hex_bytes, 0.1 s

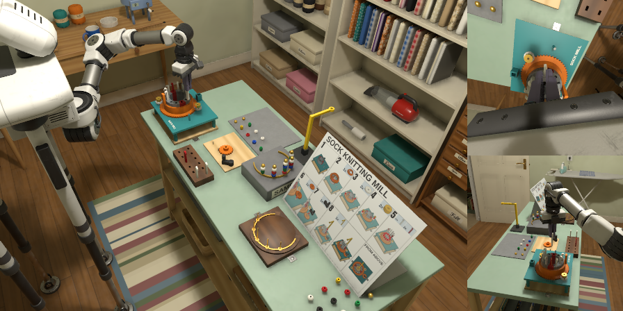R -187 869 1303, 0 100 0, -52 0 -85, 5. Base. Camera 1083, 0 69 72, 100 0 0

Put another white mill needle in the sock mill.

7937B383D7F48077F2FEF800800800
